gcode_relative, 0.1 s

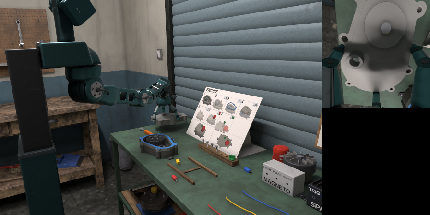R 616 384 69, 5 0 -100, -35 -94 -2, 148, tips 0 -83 152, 75 43 150, -73 42 151. Base. Camera -109 -996 520, 44 87 -24, 89 -46 -5

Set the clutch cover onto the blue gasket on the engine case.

G91 G1 X0.0 Y-0.3 Z8.8 A0.0 B0.0 C0.0 S137.1
M100 (index) 0.0 -1.0 0.0
M100 (middle) -0.1 -1.0 0.0
